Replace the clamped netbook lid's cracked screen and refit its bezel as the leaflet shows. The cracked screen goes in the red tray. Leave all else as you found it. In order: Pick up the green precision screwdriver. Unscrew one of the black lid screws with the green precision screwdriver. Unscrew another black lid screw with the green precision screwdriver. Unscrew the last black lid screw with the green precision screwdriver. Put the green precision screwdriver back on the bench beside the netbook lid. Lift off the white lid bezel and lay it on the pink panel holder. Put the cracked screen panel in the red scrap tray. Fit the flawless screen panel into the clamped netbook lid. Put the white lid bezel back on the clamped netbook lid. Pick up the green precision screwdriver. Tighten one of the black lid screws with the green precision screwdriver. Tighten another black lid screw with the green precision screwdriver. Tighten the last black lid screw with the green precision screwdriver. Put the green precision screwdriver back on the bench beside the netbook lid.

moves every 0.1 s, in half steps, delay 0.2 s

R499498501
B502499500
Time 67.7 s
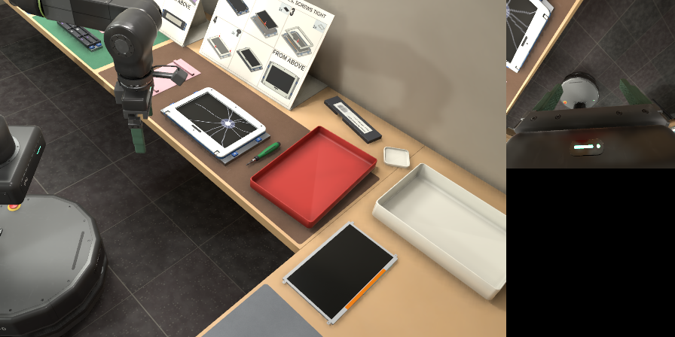C546 R445671440500600500505500400110e362597476

B508495500
B516490500
B525485501
B532481501
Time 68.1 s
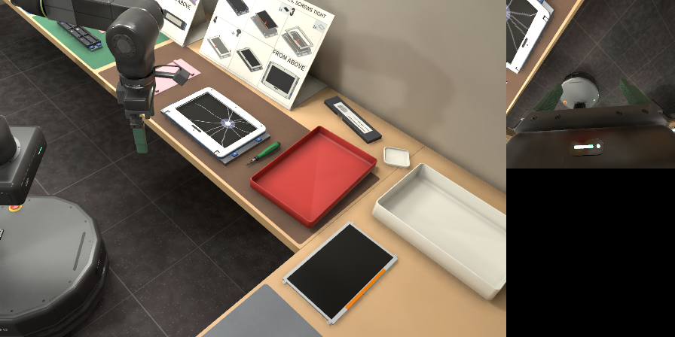C546 R449670438500600500505500400110e365597474

B538477500
B544473500
B549470501
B552468501
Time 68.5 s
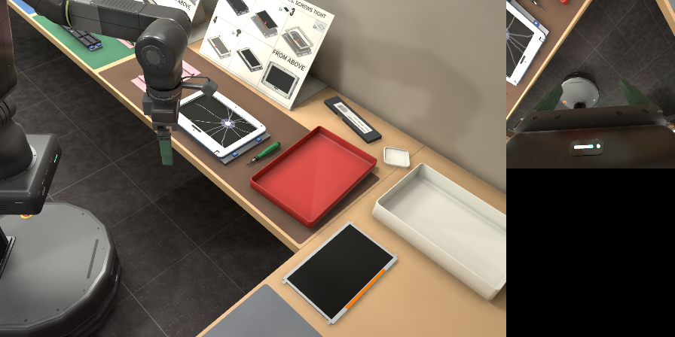C546 R466671429500600500505500400110e382597465

B555467501
B557466501
B557465501
B556465501
